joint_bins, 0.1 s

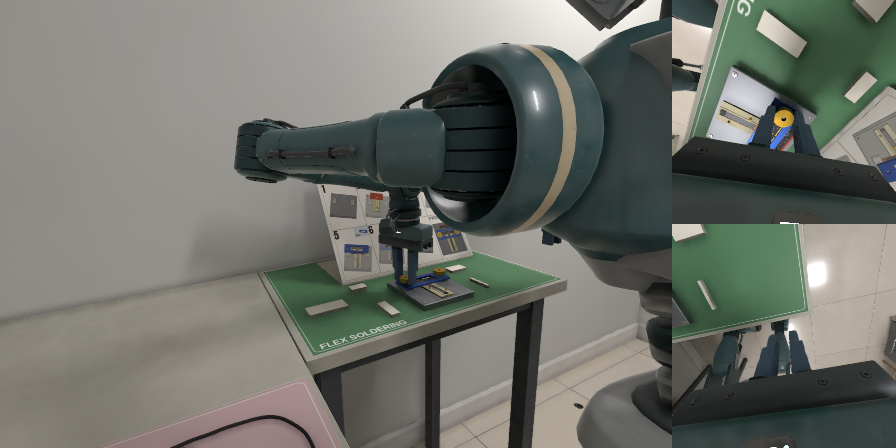R joints 120 48 -122 136 -82 71 71, 308 -172 956, -1 0 -100, 17 -98 0, 15. L joints 94 43 -107 120 85 -76 -165, 374 147 891, 0 0 -100, 89 47 0, 25. Torso joints 386. Base. Camera -232 440 1161, 95 -22 -21, -24 -97 -6

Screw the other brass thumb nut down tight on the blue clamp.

128 128 128 128 128 128 128 36 126 128 130 128 127 126 172 93 128 128 128 128
